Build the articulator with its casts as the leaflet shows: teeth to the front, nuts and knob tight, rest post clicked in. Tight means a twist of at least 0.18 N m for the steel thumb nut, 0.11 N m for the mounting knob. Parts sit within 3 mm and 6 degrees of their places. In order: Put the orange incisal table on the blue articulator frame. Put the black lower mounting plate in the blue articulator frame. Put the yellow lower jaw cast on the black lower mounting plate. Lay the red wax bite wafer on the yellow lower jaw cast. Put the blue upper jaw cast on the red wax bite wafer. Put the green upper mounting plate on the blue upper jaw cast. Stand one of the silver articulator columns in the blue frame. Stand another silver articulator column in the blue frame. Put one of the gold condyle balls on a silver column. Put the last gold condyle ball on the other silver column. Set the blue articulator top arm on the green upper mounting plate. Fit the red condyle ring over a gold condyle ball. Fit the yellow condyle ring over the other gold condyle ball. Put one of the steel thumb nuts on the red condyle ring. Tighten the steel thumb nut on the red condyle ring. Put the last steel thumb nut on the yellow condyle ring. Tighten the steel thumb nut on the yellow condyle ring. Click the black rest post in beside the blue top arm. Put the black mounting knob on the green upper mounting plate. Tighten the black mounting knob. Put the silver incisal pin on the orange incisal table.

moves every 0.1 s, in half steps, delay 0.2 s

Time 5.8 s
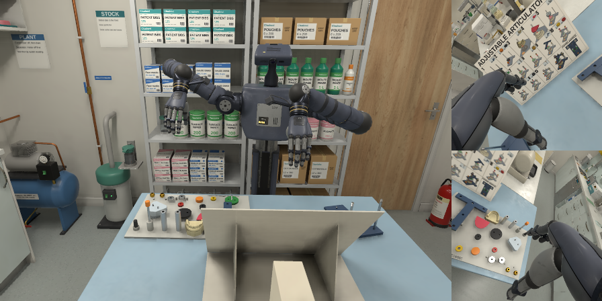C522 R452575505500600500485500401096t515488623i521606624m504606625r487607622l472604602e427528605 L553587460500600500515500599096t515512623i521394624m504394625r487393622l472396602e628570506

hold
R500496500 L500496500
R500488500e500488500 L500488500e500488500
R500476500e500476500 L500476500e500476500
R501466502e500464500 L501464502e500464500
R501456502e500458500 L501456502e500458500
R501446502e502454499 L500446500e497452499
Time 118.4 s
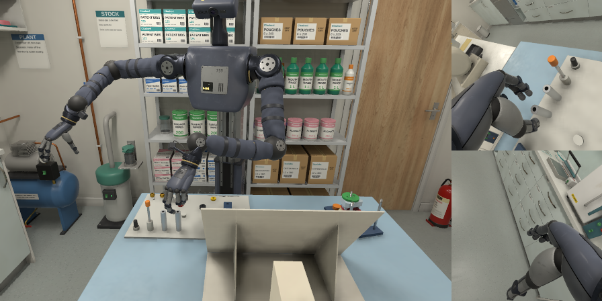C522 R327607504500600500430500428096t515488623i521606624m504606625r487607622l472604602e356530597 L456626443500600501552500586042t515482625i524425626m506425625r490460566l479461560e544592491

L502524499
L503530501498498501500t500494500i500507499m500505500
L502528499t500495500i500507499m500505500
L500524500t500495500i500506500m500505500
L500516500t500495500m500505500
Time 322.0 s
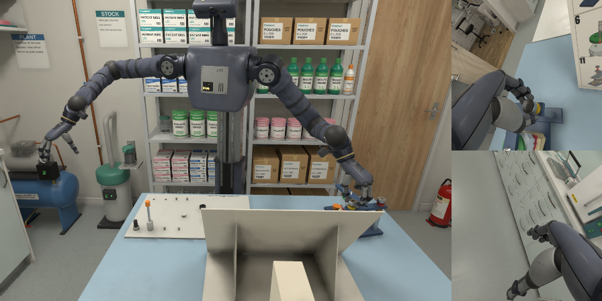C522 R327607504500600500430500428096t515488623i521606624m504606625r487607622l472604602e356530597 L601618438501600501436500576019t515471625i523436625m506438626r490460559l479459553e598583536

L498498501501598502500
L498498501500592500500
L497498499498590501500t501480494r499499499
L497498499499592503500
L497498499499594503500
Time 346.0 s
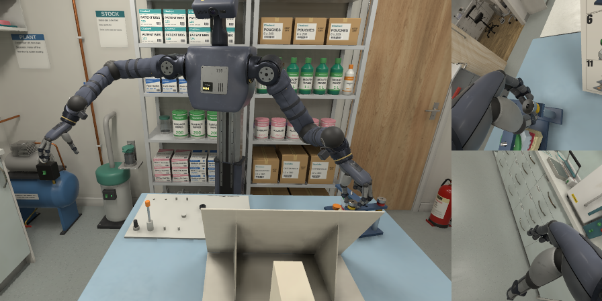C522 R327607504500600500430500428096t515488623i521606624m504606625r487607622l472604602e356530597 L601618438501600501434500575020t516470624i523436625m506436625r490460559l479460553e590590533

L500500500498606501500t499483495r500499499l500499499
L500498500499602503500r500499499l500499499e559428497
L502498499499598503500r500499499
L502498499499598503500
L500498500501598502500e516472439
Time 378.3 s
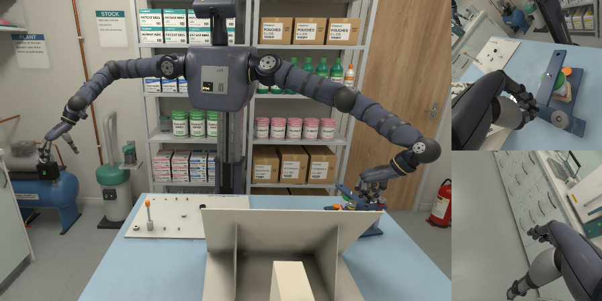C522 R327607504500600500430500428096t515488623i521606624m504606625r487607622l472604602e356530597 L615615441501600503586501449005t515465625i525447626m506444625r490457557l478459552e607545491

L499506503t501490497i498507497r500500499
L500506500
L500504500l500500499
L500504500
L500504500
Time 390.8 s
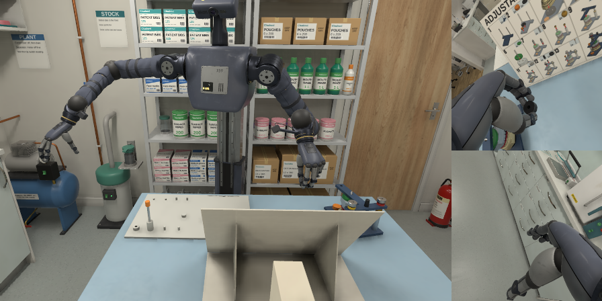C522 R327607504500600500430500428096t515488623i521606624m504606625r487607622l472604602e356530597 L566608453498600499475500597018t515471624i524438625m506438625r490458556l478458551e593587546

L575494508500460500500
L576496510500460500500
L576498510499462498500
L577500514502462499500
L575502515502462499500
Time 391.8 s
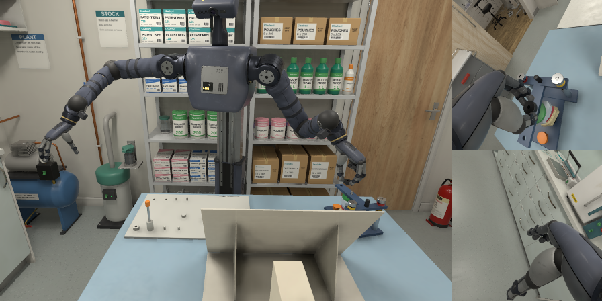C522 R327607504500600500430500428096t515488623i521606624m504606625r487607622l472604602e356530597 L606609459499600498419500559018t515471624i524438625m506438625r490458556l478458551e588590550

L511524503501494497500
L501516502
L500508500
L500504500500500500500
hold
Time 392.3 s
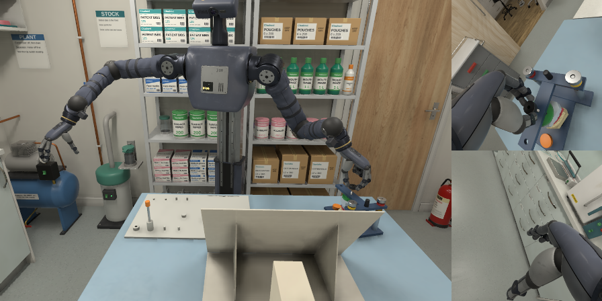C522 R327607504500600500430500428096t515488623i521606624m504606625r487607622l472604602e356530597 L611615460500600498414501551018t515471624i524438625m506438625r490458556l478458551e586591552

hold
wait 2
L500502500497500499500
L499506498
L500506500
L500506500
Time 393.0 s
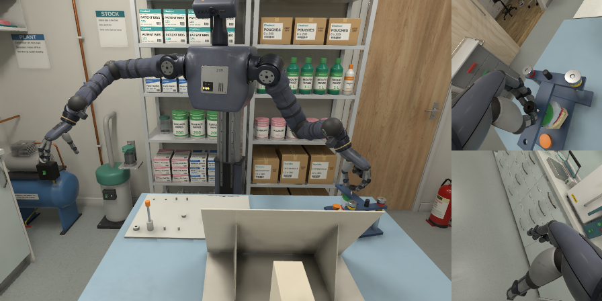C522 R327607504500600500430500428096t515488623i521606624m504606625r487607622l472604602e356530597 L611615460500600497414501551018t515471624i524438625m506438625r490458556l478458551e585591552

L500506500
L500506500
L500504500
L500504500
L500506500
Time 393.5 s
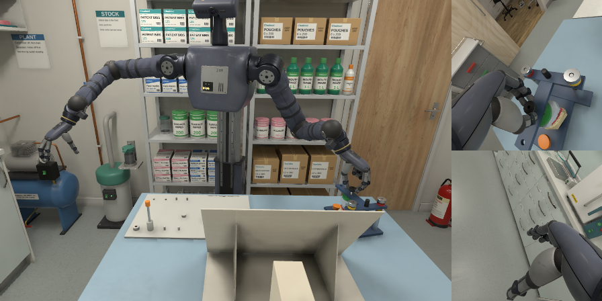C522 R327607504500600500430500428096t515488623i521606624m504606625r487607622l472604602e356530597 L611617460500600497414502551018t515471624i524438625m506438625r490458556l478458551e585591552

L500508500
L501510502
hold
L500502500
hold
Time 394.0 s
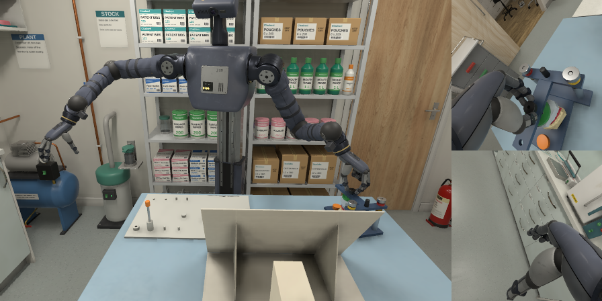C522 R327607504500600500430500428096t515488623i521606624m504606625r487607622l472604602e356530597 L611619460500600497414502551018t515471624i524438625m506438625r490458556l478458551e584592553

hold
L500508500504504500500t502487497i499507498r500499500
L500512500507510500500t502481495i499510497m500508497
L498512501506520499500t502481494m500509497
L501510502503532501500t502481494i498511496
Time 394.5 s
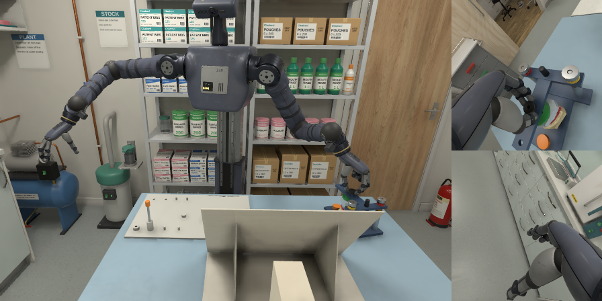C522 R327607504500600500430500428096t515488623i521606624m504606625r487607622l472604602e356530597 L611619460500600498415501553017t515471624i524438625m506439625r490457556l478458551e584591553

L501510502501562502500
L501510502501590502500e565426557
L501510502501604502500
L501510502501604502500
L501510502500598500500
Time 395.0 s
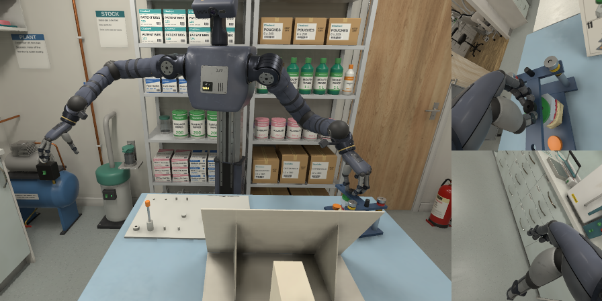C522 R326607504500600500430500428096t515488623i521606624m504606625r487607622l472604602e356530597 L611620460501600500454500589016t516470624i524439625m506439625r490457556l478458551e594582561

L503510501500592500500e556424485
L503510501501590502500e539456467
L503508501501592502500e516500453
L501510502501594502500t499481494i498510497e512512439
L500510500501600502500
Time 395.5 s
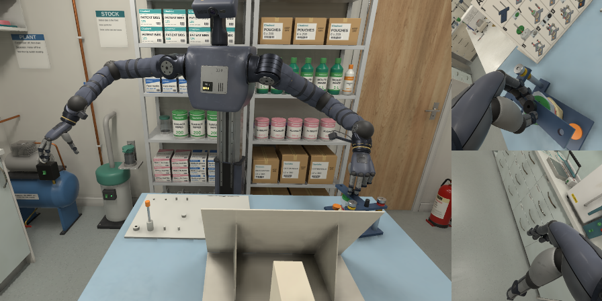C522 R326607504500600500430500428096t515488623i521606624m504606625r487607622l472604602e356530597 L611620460501600500538499593016t517470624i524439625m506439625r490457556l478458551e611560560

L500510500501606502500
L502508499501608502500
L502508499501608502500
L500508500502608499500e514456396
L501508502502606499500e510446398
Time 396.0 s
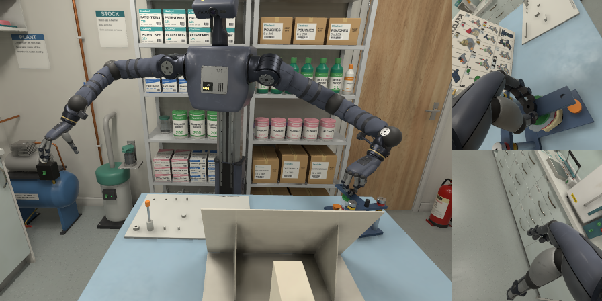C522 R327607504500600500430500428096t515488623i521606624m504606625r487607622l472604602e356530597 L611620460500600500597500525016t517470624i525439625m506439625r490457556l478458551e616559539

L503508501502606499500e501452406
L503508501501598502500
L503508501501574502500
L503508501502546499500
L501508502502522499500t498482494
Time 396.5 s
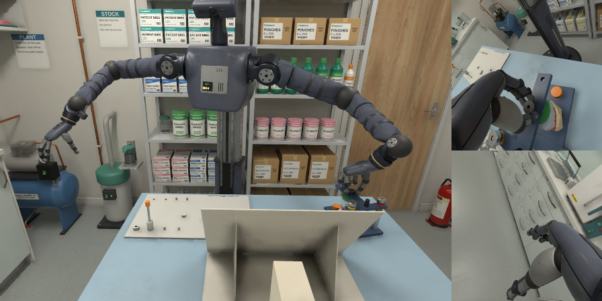C522 R326607504500600500430500428096t515488623i521606624m504606625r487607622l472604602e356530597 L611620460500600500579500438016t517470624i525439625m506439625r490457556l478458551e617548515

hold
hold
hold
L502502499t499489497i499506498m500505498
L502498499t500498500i500501500m500501500
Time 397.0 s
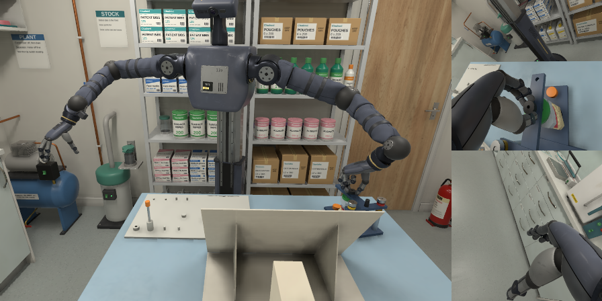C522 R327607504500600500430500428096t515488623i521606624m504606625r487607622l472604602e356530597 L611620460500600500569500428016t515470624i525439625m506439625r490457556l478458551e616547512

L500498500500498500500t500501500i500499500m500499500
L501498502500494500500t500502500i500497500m500498500
L501500502500486500500t500503500i500496500m500497500
L500500500500474500500t500505500i500494500m500493500r500501501l500501501
L500500500500444500500t500503500i499495500m500493500r500502504l500500503
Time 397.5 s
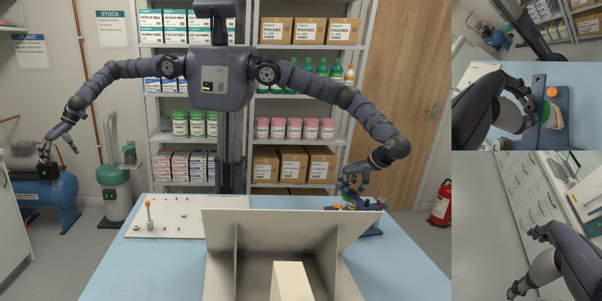C522 R327607504500600500430500428096t515488623i521606624m504606625r487607622l472604602e356530597 L611619460500600500570500429021t515473624i525437625m506437625r490457556l478458551e616547512

L500500500500416500500t500501500m500496500l500501504
L501502502500402500500r500501507l501503504
L501500502498398501500l501502504
L501498502497398499500r500500504l501501504e496534598
L501498502499398498500r500500502l500500502
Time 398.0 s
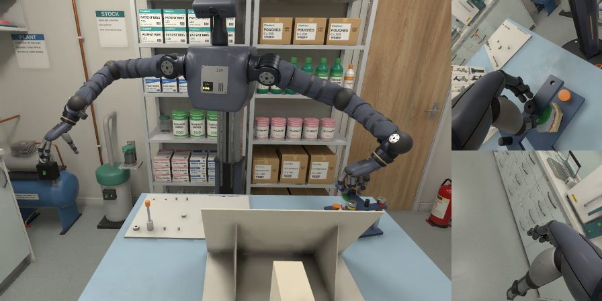C522 R327607504500600500430500428096t515488623i521606624m504606625r487607622l472604602e356530597 L611620460500600501598500479031t515476624i524431625m506430626r490459561l478460555e618550523

L500500500500400500500l500500502
L498500501500400500500r500500501e472536592
L498500501500400500500e463540586
L498500501500400500500e450554575
L497502499498400501500e448556560
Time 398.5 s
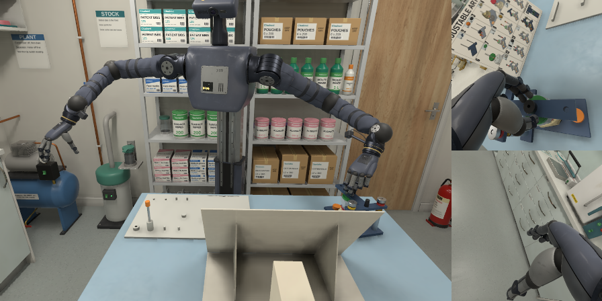C522 R327607504500600500430500428096t515488623i521606624m504606625r487607622l472604602e356530597 L611619461501600501569499573031t515476624i524430625m506430626r490460566l478461560e614559549

L498502497497402499500
L496502498499402498500e446558526
L496500498500400500500
L499502498500398500500
L499502498502398499500
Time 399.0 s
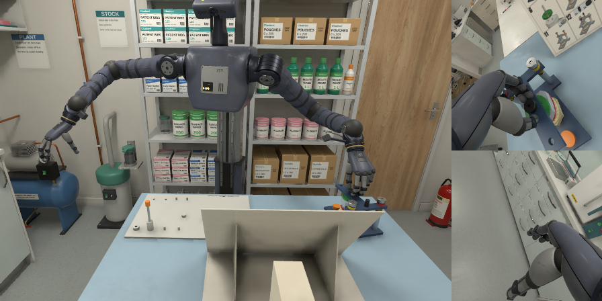C522 R327607504500600500430500428096t515488623i521606624m504606625r487607622l472604602e356530597 L611619461500600500485500599031t515476624i524430625m506430626r490460566l479461560e601573564

L498502497502398499500
L498502497502402499500
L496502498503420501500
L497500499503444501500
L497502499504470500500
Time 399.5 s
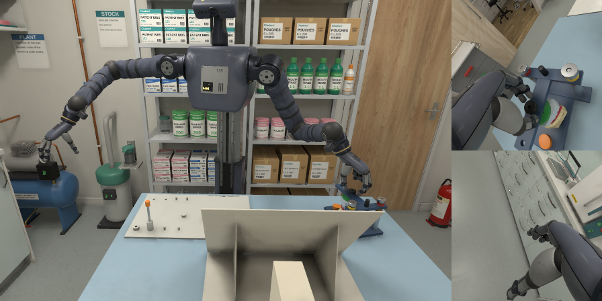C522 R327607504500600500430500428096t515488623i521606624m504606625r487607622l472604602e356530597 L611619460500600499413501549031t515476624i524430625m506430626r490460566l479461560e582593552

hold
L500500500
L500500500500500500500
L500500500
Lt500496500i500503500m500504500
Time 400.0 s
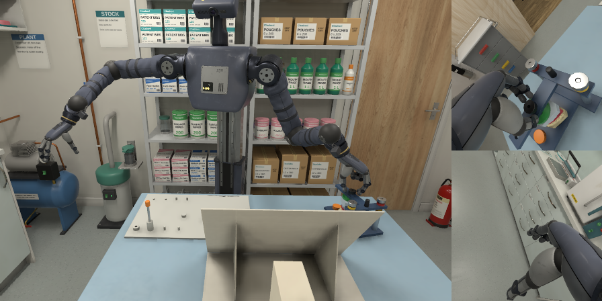C522 R327607504500600500430500428096t515488623i521606624m504606625r487607622l472604602e356530597 L611619460500600500405500531031t515476624i524430625m506430626r490460566l479461560e578597544

L500500500500502500500t500488500i500512500m500512500
L502500499t500497500i500503500m500501500
L502500499500502500500t500492498i499503499m500504498r500500499l500500499
L500500500501502502500t501485495i499504498m500506496r500500497l501500497
L500500500501504502500t501483495i499507498m500508497
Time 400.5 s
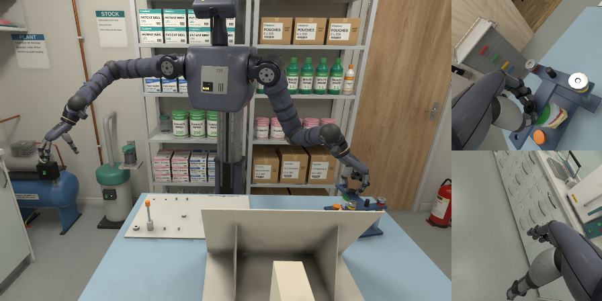C522 R327607504500600500430500428096t515488623i521606624m504606625r487607622l472604602e356530597 L611619460500600500405500532021t515471625i524436626m506435626r490460566l478461560e578597545

L500502500t501485495i499507498m500508497r500500497l501499497
L500506500499504498500i499508498m500509497r500500497
L498510501500506500500r500500497l500500498
L498510501500514500500t501484495r500500497l500500498
L501508502500528500500t501482494i498508497m499510496r500500497l500500498
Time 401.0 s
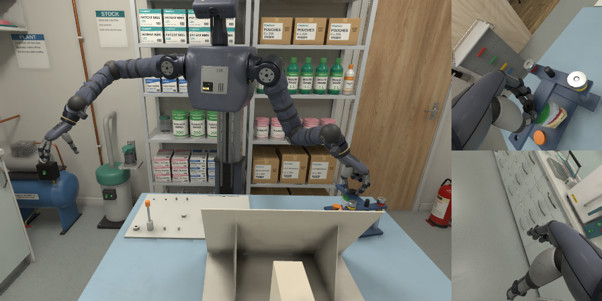C522 R327607504500600500430500428096t515488623i521606624m504606625r487607622l472604602e356530597 L611620460500600500406500534017t516469624i524437625m506436625r490460562l479460556e578596545

L500508500501560502500l500499498
L500508500501592502500r500499498l500499498e563442576
L501508502501608502500i499508498m500509497
L502508503499612503500
L501508502499608503500r499499499l500499499
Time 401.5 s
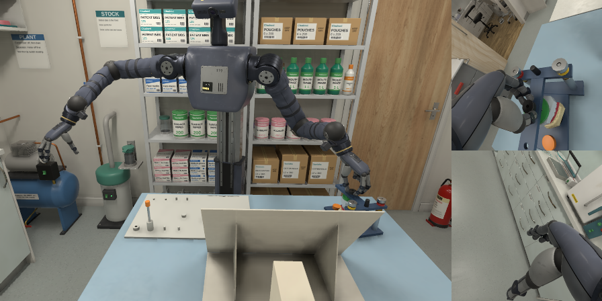C522 R326607504500600500430500428096t515488623i521606624m504606625r487607622l472604602e356530597 L611620460501600501436500577017t516469624i523438625m506436624r490459558l479459552e586590556

L500508500498602501500
L500508500498596501500e562424486
L500506500499594503500r500499499e545452466
L500506500501596502500
L500508500501604502500
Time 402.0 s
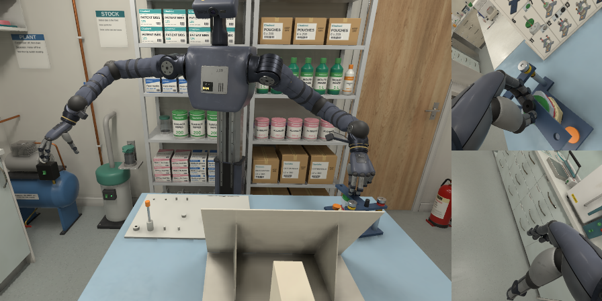C522 R327607504500600500430500428096t515488623i521606624m504606625r487607622l472604602e356530597 L611620461501600500524500597016t516468624i524438625m506436625r490458557l478458551e607566562

L500508500501610502500
L499506498499614503500
L499506498501614502500
L499506498500614500500
L500506500500614500500
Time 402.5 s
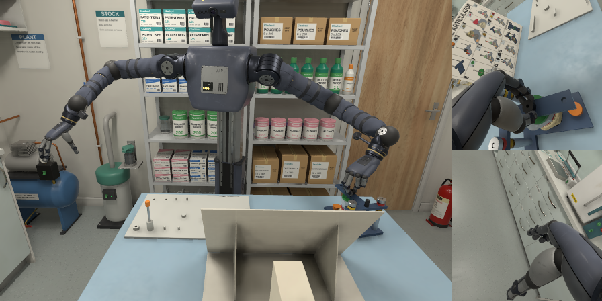C522 R327607504500600500430500428096t515488623i521606624m504606625r487607622l472604602e356530597 L611620460500600500590500545016t516469624i524438625m506436625r490457556l478458551e615559542

L500506500501612502500e501456398
L500506500503604501500
L501506502502580499500
L499506503500550500500t499481494i499507498m500507498
L499506503500524500500
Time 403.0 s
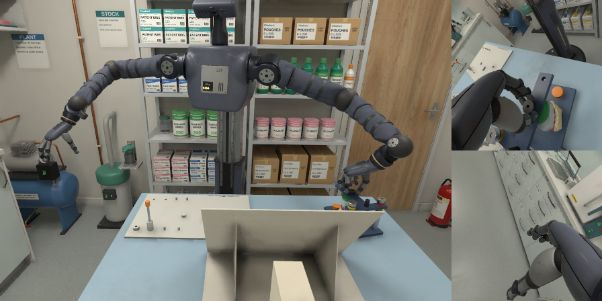C522 R327607504500600500430500428096t515488623i521606624m504606625r487607622l472604602e356530597 L611620460500600500586500448016t516469624i524438625m506437624r490457556l478458551e616549516

hold
hold
hold
L500500500t500488496i499505498m500506498
L500496500501498502500t500497500i500501500m500501500
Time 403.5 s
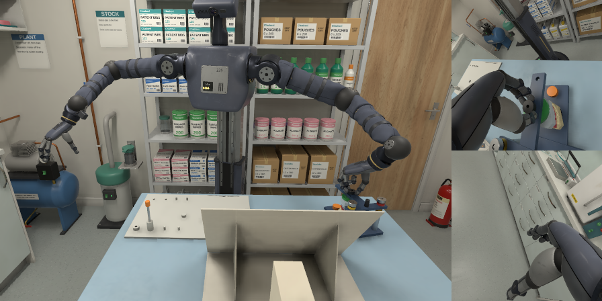C522 R327607504500600500430500428096t515488623i521606624m504606625r487607622l472604602e356530597 L611620460500600499571499430017t515469624i524438625m506436625r490457556l478458551e616548513

L498496501t500501500i500499500m500499500
L498498501500494500500t500502500i500498500m500498500
L500498500500486500500t500503500i500497500m500497500
L500500500500472500500t500504500i500496500m500496500
L498500501500440500500i500496500r500500501l500500501
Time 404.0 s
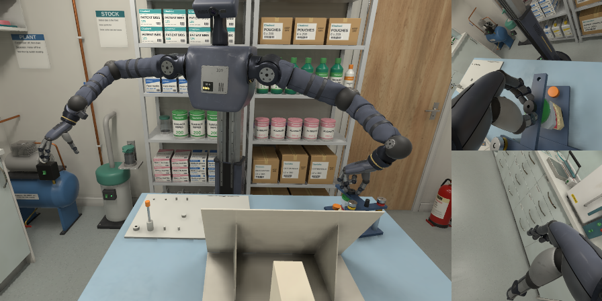C522 R327607504500600500430500428096t515488623i521606624m504606625r487607622l472604602e356530597 L611619460500600500574500433022t515472624i524436625m506434625r490457556l478458551e616548513

L498502501500408500500r500500503l501502503
L501500502500392500500t500501500i500498500r500501503l501503504
L504498502500388500500t500501500r500502506l501502505e496538601
L502498503500388500500t500501500i499499500l500501504
L500500500500388500500r500500504l500500503
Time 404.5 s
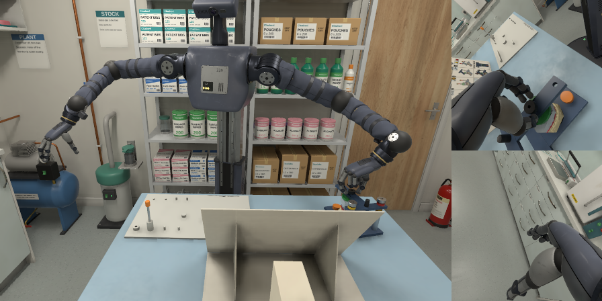C522 R327607504500600500430500428096t515488623i521606624m504606625r487607622l472604602e356530597 L611619460500600500600500498029t515475624i524431625m506430625r490458559l479461554e617553526

L499500498500388500500r500500502e476526603
L498500501500388500500r500500502l500500502e467532595
L498500501500390500500e439570581
L497502499499392498500r500500501e413600557
L496502498499394498500e414592536
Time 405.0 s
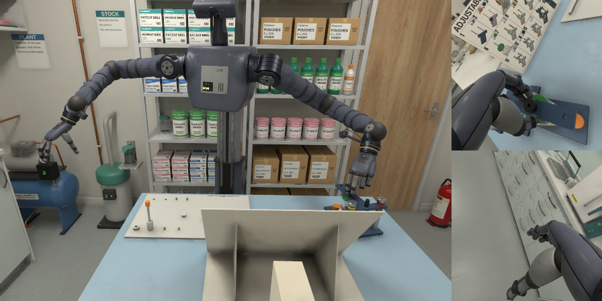C522 R327607504500600500430500428096t515488623i521606624m504606625r487607622l472604602e356530597 L611619461500600501553499585030t515476624i523430625m506430625r490459565l478461559e612562553

L495500496500394500500
L495502496500392500500e420578488
L498502497501390497500
L498502497502388499500
L497500495502390499500
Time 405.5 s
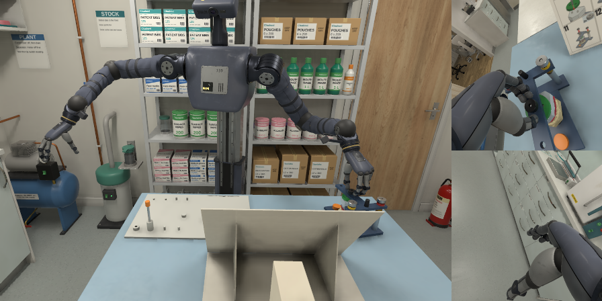C522 R327607504500600500430500428096t515488623i521606624m504606625r487607622l472604602e356530597 L611619461499600500468500595030t515476624i523430625m506430625r490459565l478461560e591584562

L495500496502410499500
L495500496502438499500
L496500498503468498500
hold
L500500500502498499500
